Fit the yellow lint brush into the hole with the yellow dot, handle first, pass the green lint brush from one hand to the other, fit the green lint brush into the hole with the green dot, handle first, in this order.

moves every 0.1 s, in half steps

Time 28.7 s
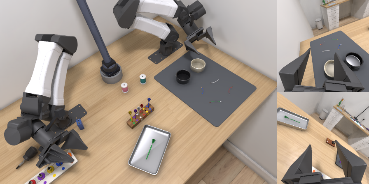C553 R442661313574537443476436427075 L564663417541542419410531470075

R500500500500500500460
R506502502502498504460
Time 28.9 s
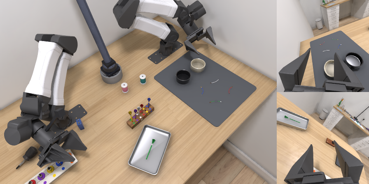C553 R442661313574537443476436427055 L564663417541542419410531470075

R510506506502492510460
R522512514506484521470
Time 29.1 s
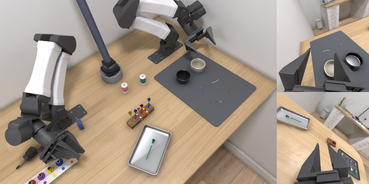C553 R443662313574539445478436426026 L564663417541542419410531470075

R536516522507476532500
R545522533508468543500
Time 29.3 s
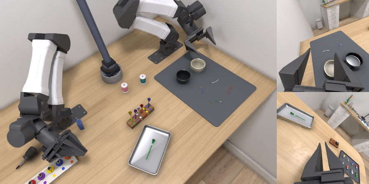C553 R447663315573548452492436424014 L564663417541542419410531470075

R547530540507462550500
R545532546503460555500
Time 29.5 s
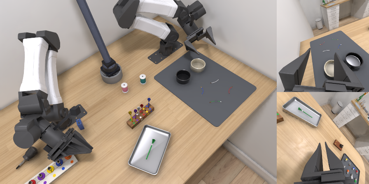C553 R451666318570560461510438422014 L564663417541542419410531470075

R541534550498458558500
R534530552491454558500
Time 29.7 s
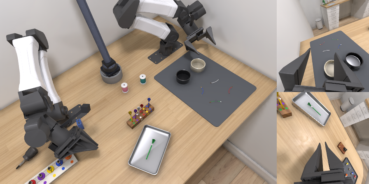C553 R455668322563570468529440425014 L564663417541542419410531470075

R527528552486454557500
R520524551482454555500
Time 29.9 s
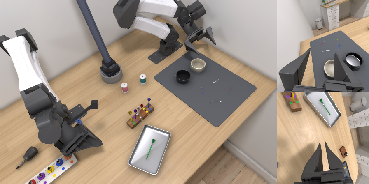C553 R457671326555579473548443433014 L564663417541542419410531470075

R516524550478454554500
R513518547472452552500
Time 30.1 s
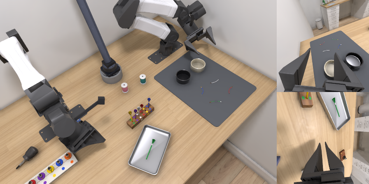C553 R459673331546585474564448444014 L564663417541542419410531470075

R512514542467452548500
R510508537463452544500
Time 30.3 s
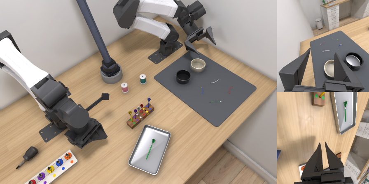C553 R460674334537588471578453458014 L564663417541542419410531470075

R509504533459450539500
R510498532456450536500
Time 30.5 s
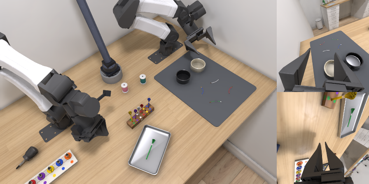C553 R461674337532588465588459476014 L564663417541542419410531470075

R511494530455450532500
R514488530451452527500
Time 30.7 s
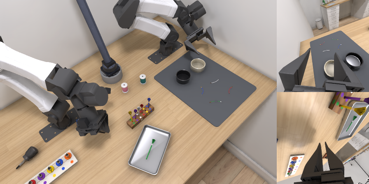C553 R462674340529586458594465494014 L564663417541542419410531470075

R517484530449452523500
R520478532448452519500
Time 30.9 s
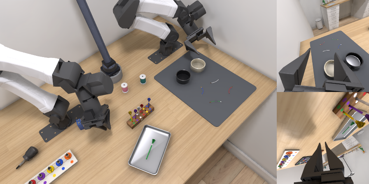C553 R463673342530581450595472512014 L564663417541542419410531470075

R524474536446450515500
R528470542445450509500
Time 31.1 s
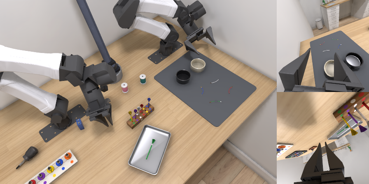C553 R465671346535574442593479529014 L564663417541542419410531470075

R529466546446452505500
R530464551446452499500
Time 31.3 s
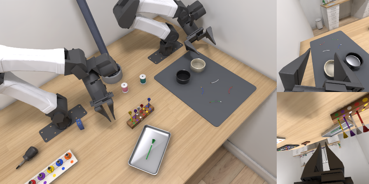C553 R468668350542565437588486545014 L564663417541542419410531470075

R530466554449454496500
R527478549454458495500
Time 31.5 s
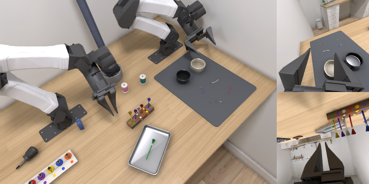C553 R470665354552554434581493558014 L564663417541542419410531470075

R525492539464466496500
R519506524475478495500
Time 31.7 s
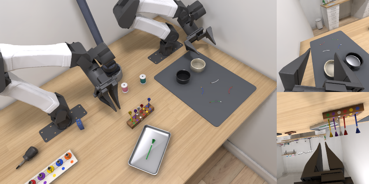C553 R471665357558548434576497564014 L564663417541542419410531470075

R512518510
R507518501493496499500
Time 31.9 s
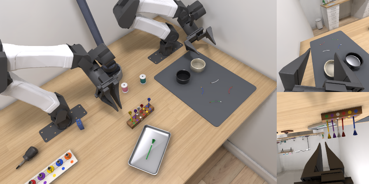C553 R473666358561544434574499568014 L564663417541542419410531470075

hold
R502504501497498500500
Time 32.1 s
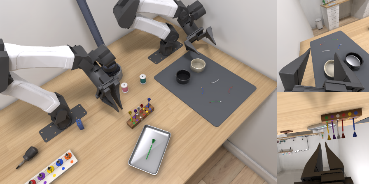C553 R473667358561544434574500568014 L564663417541542419410531470075

hold
hold
R500504500
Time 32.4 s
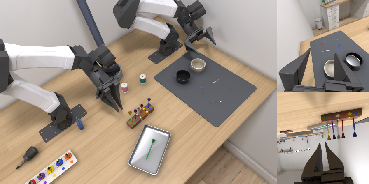C553 R473667358561544434573500568014 L564663417541542419410531470075

R504508501500498500500
R510516503503498500500
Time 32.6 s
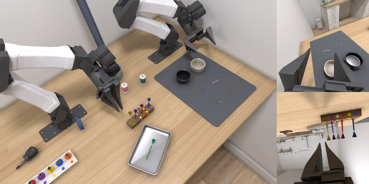C553 R473667358561544434573500568014 L564663417541542419410531470075

R519526505504498501500
R525536505506498500500
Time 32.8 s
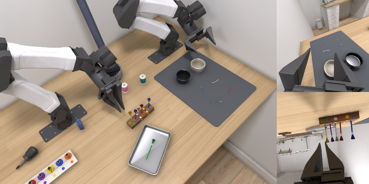C553 R475670359562545435573499569014 L564663417541542419410531470075

R527546502506500500500
R526550501506500500500
